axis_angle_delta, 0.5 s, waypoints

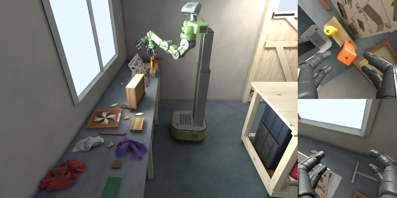R 702 -300 1159, 77 36 -52, 43 -90 1, 100, tips 18 -58 147, 18 58 147, -18 58 146, -18 -58 147. L 490 -213 1070, -2 -2 -100, 79 -61 0, 70, tips 19 43 146, 18 -43 146, -18 -43 146, -18 42 146. Base. Camera 195 1941 1729, 14 -85 -51, -99 -14 -5

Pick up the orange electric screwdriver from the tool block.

right position: 0.0 0.0 0.0; gripper: 10.0; thumb: 0.0 0.0 0.0; index: 0.0 0.0 0.0; middle: 0.0 0.0 0.0; ring: 0.0 0.0 0.0
left position: 0.0 0.2 -7.2; rotation: 0.11 -0.10 0.99 11.2; gripper: 7.0; thumb: 0.0 0.0 0.0; index: 0.0 0.0 0.0; middle: 0.0 0.0 0.0; ring: 0.0 0.0 0.0
